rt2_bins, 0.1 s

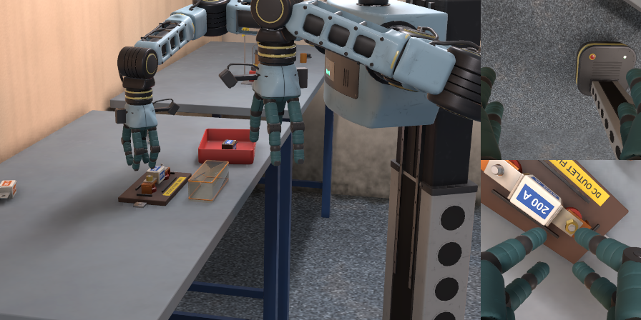R 520 -156 932, 1 0 -100, -21 98 0, 24, tips 19 -20 131, 19 20 131, -19 19 131, -19 -19 131. L 362 361 1105, 0 0 -100, 0 -100 0, 112, tips 19 66 131, 19 -66 131, -19 -66 131, -19 66 131. Base. Camera 712 1545 1466, -23 -93 -30, -97 24 0

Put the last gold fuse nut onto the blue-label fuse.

0 124 108 129 128 129 86 201 128 128 128 128 128 128 128 128 128 128 128 128 128 128 128 128 128 128 0 128 128 128 128 128 128 128 128 128 128 128 128 128 128 128
